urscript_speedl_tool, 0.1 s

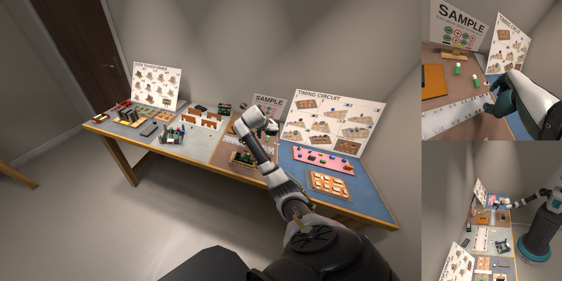R 295 461 564, 14 97 19, 89 -21 41, 18, tips 15 23 125, 15 70 125, 7 43 74, -10 40 66, -22 39 59. Base. Head -30 38. Camera 566, 3 67 74, 100 -4 0

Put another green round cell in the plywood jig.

speedl(in_tool([0.014, 0.051, 0.017, 0.02, 0.22, 0.70]), a=5)
rq_move(207)
set_thumb([0.000, 0.000, 0.000])
set_index([0.000, 0.000, 0.000])
set_middle([0.000, 0.000, 0.000])
set_ring([0.000, 0.000, 0.000])
set_little([0.000, 0.000, 0.000])
set_base([0.000, 0.000, 0.00])
set_head([0.00, 0.00])
